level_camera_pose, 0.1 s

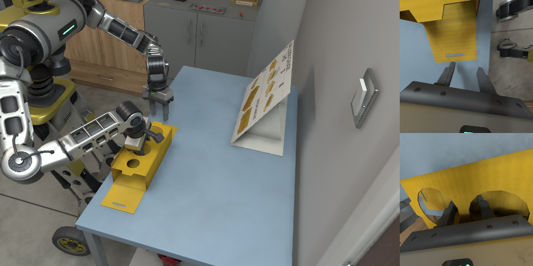R -150 714 739, 11 94 33, -21 34 -92, 48. L -117 703 917, 4 100 -5, -83 6 55, 51. Base. Camera 1537, 4 65 76, 100 -6 0
R463678435511594533479534408048 L471676479504600495417506555051 B500500500

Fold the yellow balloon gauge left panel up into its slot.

R463681435511593534479535409050 L477677480502600501411501545051
